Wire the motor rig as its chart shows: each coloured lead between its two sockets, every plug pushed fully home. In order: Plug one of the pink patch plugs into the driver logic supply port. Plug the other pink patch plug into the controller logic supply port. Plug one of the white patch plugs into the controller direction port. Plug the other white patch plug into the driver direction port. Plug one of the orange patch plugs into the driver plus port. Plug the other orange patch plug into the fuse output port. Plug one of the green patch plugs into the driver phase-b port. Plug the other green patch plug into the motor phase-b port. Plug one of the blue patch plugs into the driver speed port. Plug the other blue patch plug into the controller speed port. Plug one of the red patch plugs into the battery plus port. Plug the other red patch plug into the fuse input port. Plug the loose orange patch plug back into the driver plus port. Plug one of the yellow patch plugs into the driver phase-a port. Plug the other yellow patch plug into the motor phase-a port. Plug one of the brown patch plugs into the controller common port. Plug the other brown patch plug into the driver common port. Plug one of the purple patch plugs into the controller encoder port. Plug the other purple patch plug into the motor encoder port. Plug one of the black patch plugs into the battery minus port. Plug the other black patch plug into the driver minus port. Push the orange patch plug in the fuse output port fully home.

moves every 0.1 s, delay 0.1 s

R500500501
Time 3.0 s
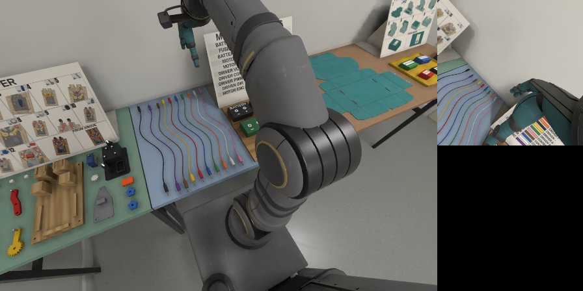C557 R479567367500600500460500592081t513490603i518589604m503590605e522545277 E476557

R500497501
R500491501e500492500
R500483501e500483500
R500474501e500475500
R501466501e499472502
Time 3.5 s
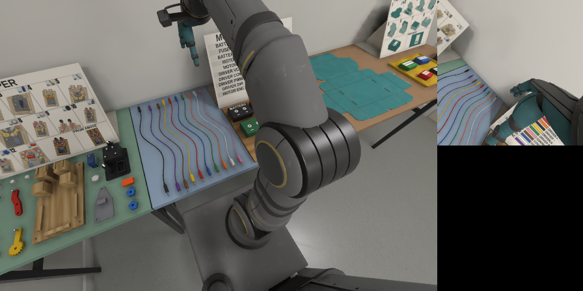C557 R479565367500600500460500592081t513490603i518589604m503590605e522544277 E476557

R501466501e499471501
R501468500e500471501
R500471500e500471500
R500471501e500471500
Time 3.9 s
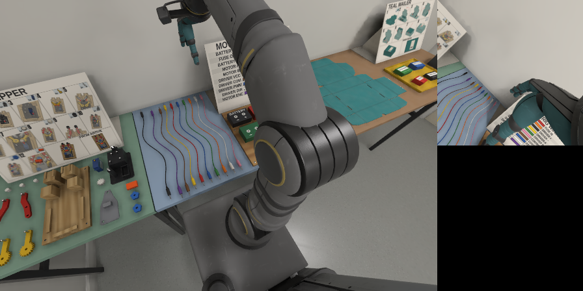C557 R480562368500600500460500592081t513490603i518589604m503590605e523541278 E476557

R500472501e500471500
R500473501e500471499
R500479501e501472498
hold
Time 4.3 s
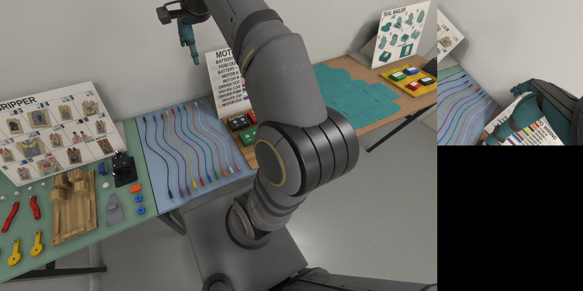C557 R482564367500600500460500592081t513490603i518589604m503590605e524544277 E476557

hold
hold
hold
hold
B499496500
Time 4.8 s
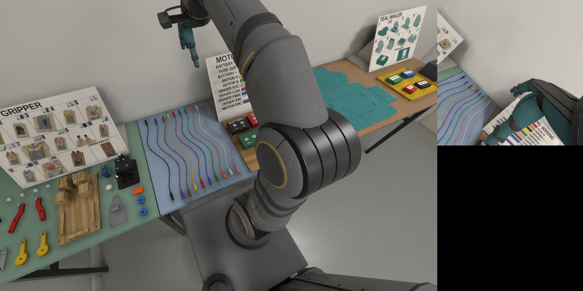C557 R481566367500600500460500592081t513490603i518589604m503590605e524544276 E476557

B496487500
B491474500
B487461500
B483451500
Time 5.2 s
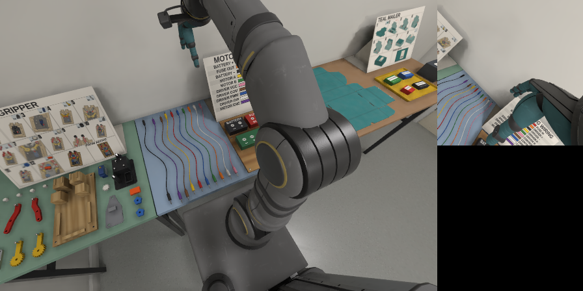C557 R483566369501600500459500591081t513490603i518589604m503590605e527544279 E476557

B481443500
B479439500
B479437500
B479440500
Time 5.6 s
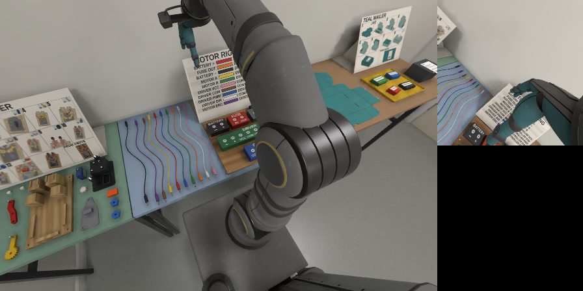C557 R486565367500600500460500592081t513490603i518589604m503590605e532543276 E476557

B481445500
B484454500
B489464500
B493477500
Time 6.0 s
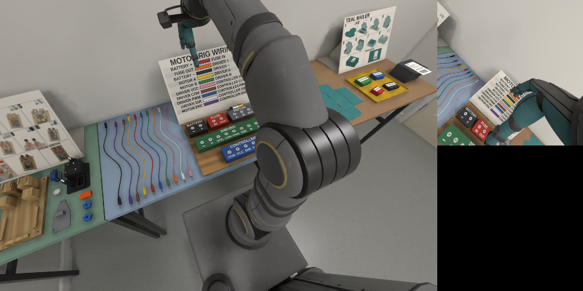C556 R484565368500600500460500592081t513490603i518589604m503590605e525543277 E476557

hold
hold
hold
hold
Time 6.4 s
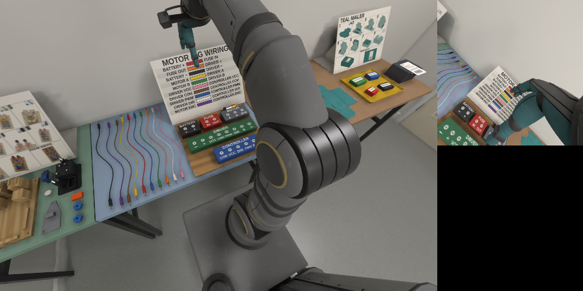C557 R480566366500600500459500591081t513490603i518589604m503590605e523544275 E476557

hold
hold
hold
E503499
E521496
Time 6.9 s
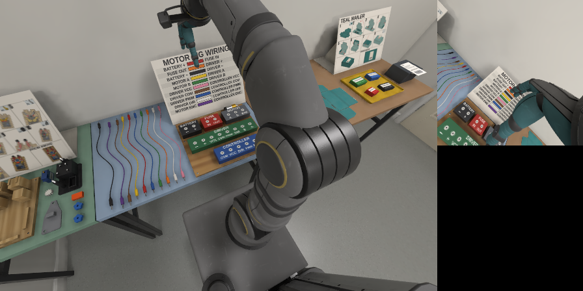C556 R480565369500600500459500591081t513490603i518589604m503590605e524543278 E476557

E550491
E577485
E588483
E576485
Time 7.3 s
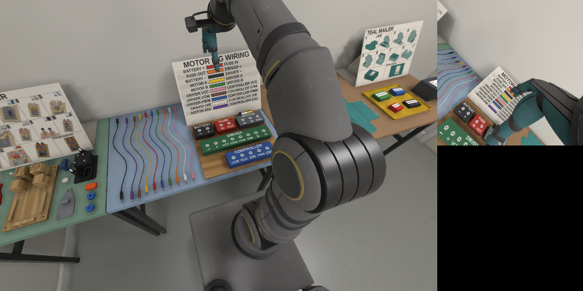C555 R497564370500600500469500595081t513490603i518589604m503590605e531543275 E485555

hold
hold
hold
hold
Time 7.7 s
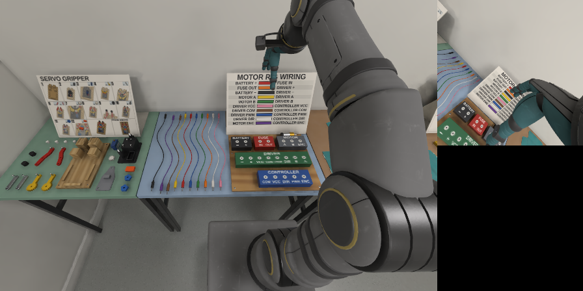C552 R537564364500600500498500600081t513490603i518589604m503590605e542542264 E499552

hold
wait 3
Ri499500500m500489500
Ri497500500m500467492
Ri496500500m501452473
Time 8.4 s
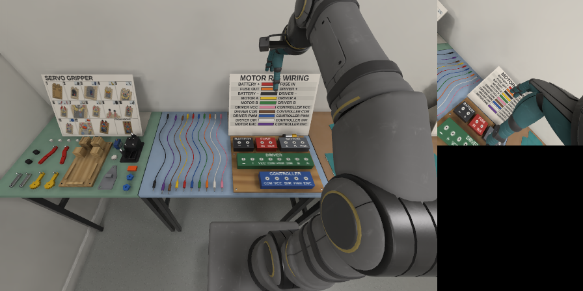C552 R539564363500600500500500600081t513490603i517589604m503584605e542542263 E500552

Ri496500500m502459461
Rm502478465
hold
hold
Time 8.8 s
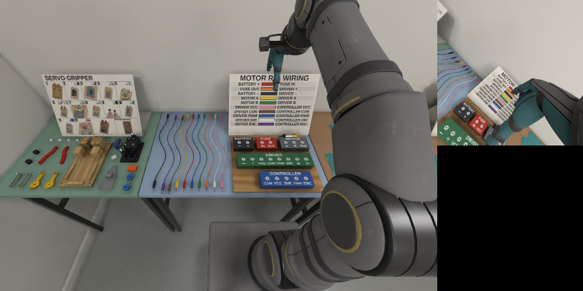C552 R539564363500600500500500600060t513490603i513588604m505537565e542542263 E500552

hold
R500501501
R498508502497497499500m500500499
R493522504493491498500
R486542506487482497500
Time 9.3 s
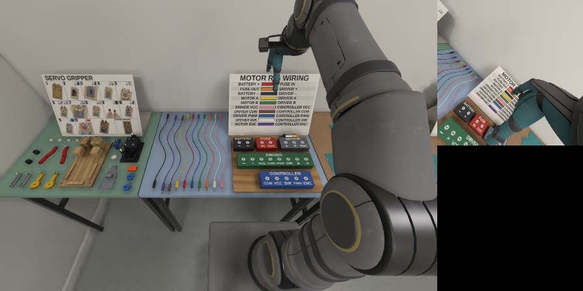C552 R538566363501600498497502600060t513489603i513588604m505537562e542542264 E500552

R478563506481471497500
R470582503476462499500
R465597497473454502500
R461606490473448506500
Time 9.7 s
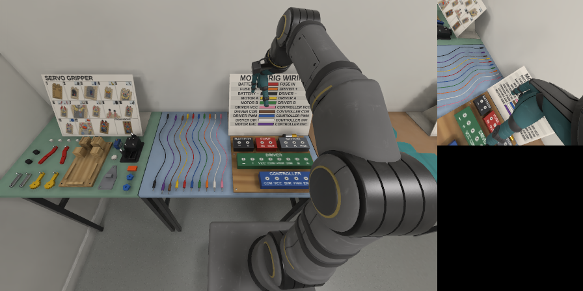C552 R530588364508597477463525590060t513489603i513588604m505537562e541543275 E500552

R459609481474445512500
R458607473476445519500e494523557
R459600466479448524500e493527555
R462591463483454528500e492529551
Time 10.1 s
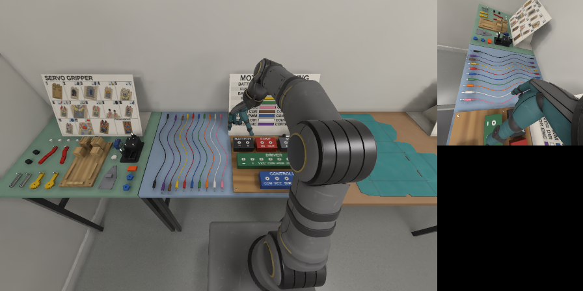C552 R518621356514589457417534545060t513489603i513588604m505537562e539549292 E500552

R466578462487461529500e493529545
R471564465491470528500e495527537
R477549470494478524500e496523528
R484534478496486519500e497518520
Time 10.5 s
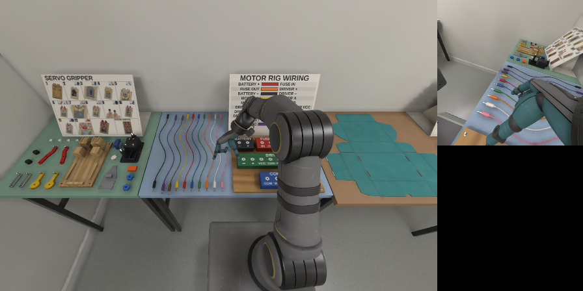C552 R508642346507587450401513510060t513489603i513588604m505537562e538556302 E500552

R491520486498492512500
R496509493499496506500
hold
hold
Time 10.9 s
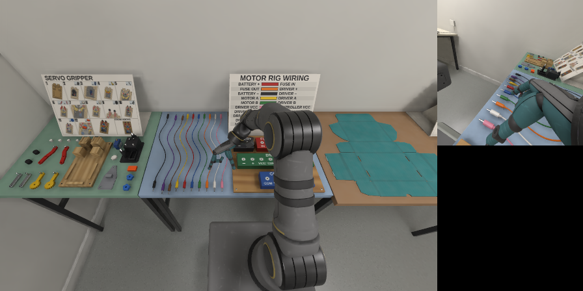C552 R505648341500586448400500500060t513489603i513588604m505537562e537561307 E500552

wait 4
R502499501
hold
hold
hold
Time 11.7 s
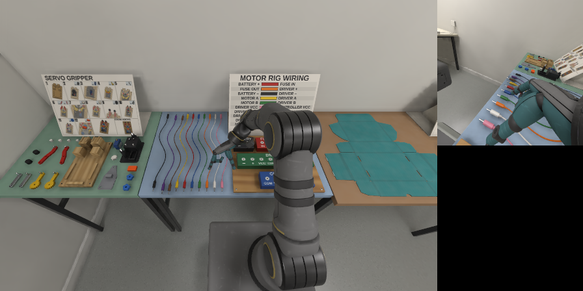C552 R505648341500586448400500500060t513489603i513588604m505537562e537561308 E500552

hold
R500504499t500505501i500494501
R501507498t500509500i500489495
R501511498t500512496i500488492
R501512498t500513489i500491489
